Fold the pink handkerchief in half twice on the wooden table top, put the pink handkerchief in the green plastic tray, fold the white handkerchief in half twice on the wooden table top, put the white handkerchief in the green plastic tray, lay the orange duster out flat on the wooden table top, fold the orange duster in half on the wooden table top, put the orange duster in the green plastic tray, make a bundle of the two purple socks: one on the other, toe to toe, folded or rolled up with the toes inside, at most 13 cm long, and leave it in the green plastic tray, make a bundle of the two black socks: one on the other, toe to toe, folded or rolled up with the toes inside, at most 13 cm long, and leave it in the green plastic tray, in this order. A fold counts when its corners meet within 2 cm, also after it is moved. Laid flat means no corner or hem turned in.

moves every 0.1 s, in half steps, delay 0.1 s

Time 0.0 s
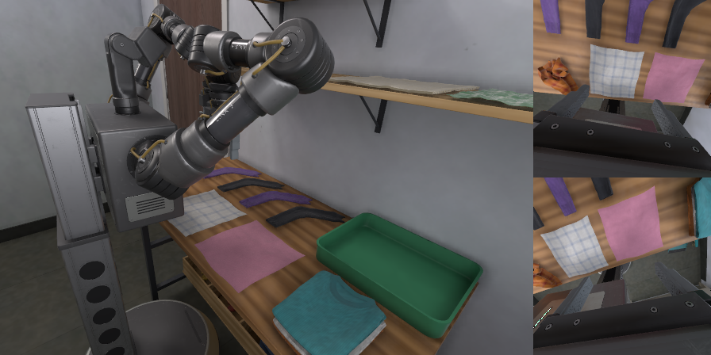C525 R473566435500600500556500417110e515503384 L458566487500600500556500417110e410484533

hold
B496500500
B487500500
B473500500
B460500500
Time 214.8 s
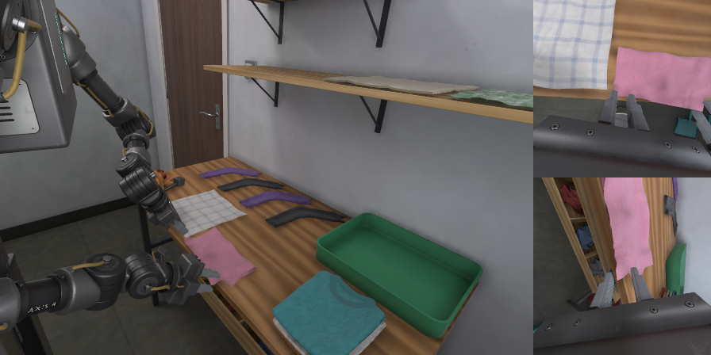C525 R472645395560559554544419539029e398581308 L442632433538586533554509416018e392567484

R500500500500500500495
R500500500
hold
hold
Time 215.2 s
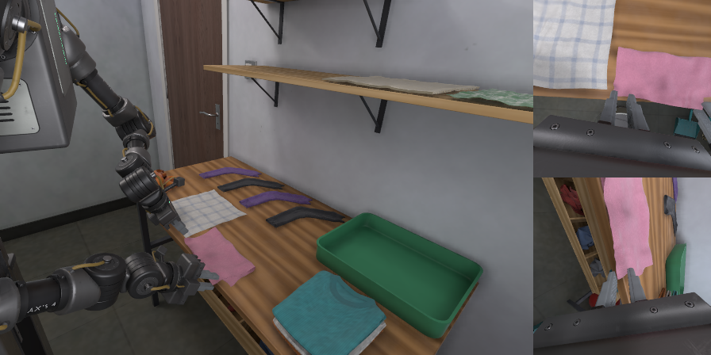C525 R472645395560559554544419539020e398581308 L442632433538586533554509416018e392567484

R500500500500500500495
hold
R500498500500500500495
hold
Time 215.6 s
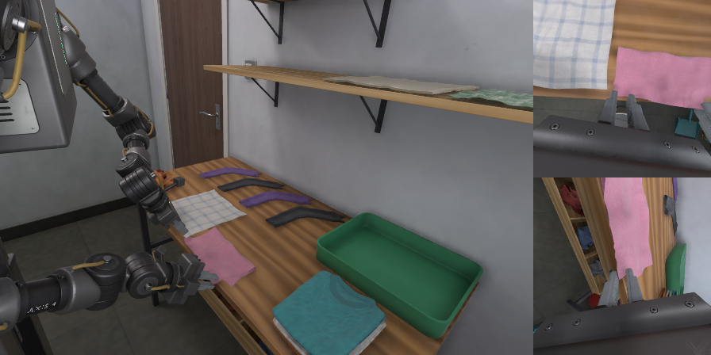C525 R472645395560559554544419539010e398581308 L442632433538586533554509416018e392567484

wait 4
R500500500500500500503
R500498500500500500503
R500498500500500500503
R500500500500500500495
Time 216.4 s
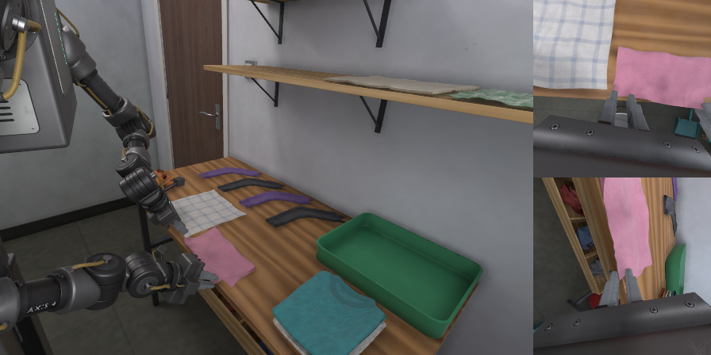C525 R472645395560559554544419539013e398581308 L442632433538586533554509416018e392567484

hold
R500500500
hold
hold
R500500500500500500494
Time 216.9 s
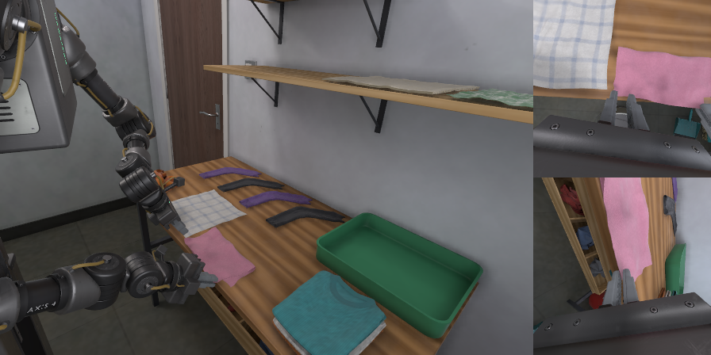C525 R472645395560559554544419539006e398581308 L442632433538586533554509416018e392567484

hold
hold
hold
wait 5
R500494498498500502500
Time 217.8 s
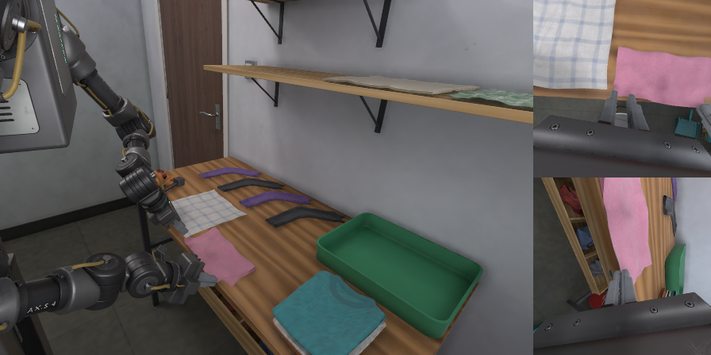C525 R472645395560559554544419539002e398581308 L442632433538586533554509416018e392567484

R502488498
R502484498496500504500
R502484498496500504500
R504484498496500506500
